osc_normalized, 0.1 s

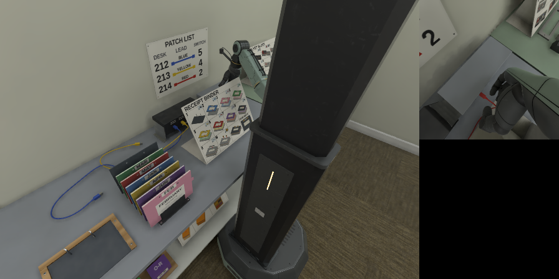R 176 561 960, -65 10 -75, 75 19 -63, 18, tips 22 30 129, 23 82 130, 8 52 89, -13 48 80. Base. Camera -643 -153 1552, 52 52 -67, 71 -71 0

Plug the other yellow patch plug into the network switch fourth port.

[-0.085, 0.056, -0.015, 0.019, -0.129, 0.107, 0.68, 0.000, 0.000, 0.000, 0.000, 0.000, 0.000, 0.000, 0.000, 0.000, 0.000, 0.000, 0.000, 0.000, 0.000, 0.000]
